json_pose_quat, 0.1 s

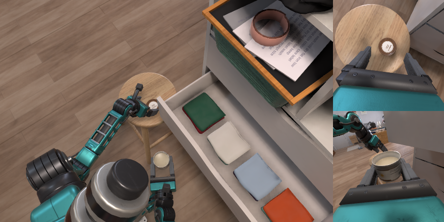R 324 184 583, 51 85 -9, 86 -52 0, 62. L 416 444 526, 51 15 -85, 28 -96 0, 93. Camera 245 -85 1721, 17 35 -92, 82 -57 -6
{"right": {"position": [0.324, 0.184, 0.583], "rotation": [0.332, -0.642, -0.363, -0.588], "gripper": 0.062}, "left": {"position": [0.416, 0.444, 0.526], "rotation": [0.037, -0.951, -0.137, -0.275], "gripper": 0.093}}

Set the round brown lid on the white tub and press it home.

{"right": {"rotation": [0.333, -0.641, -0.363, -0.589], "gripper": 0.052}, "left": {"position": [0.426, 0.447, 0.520], "rotation": [0.041, -0.949, -0.138, -0.279]}}
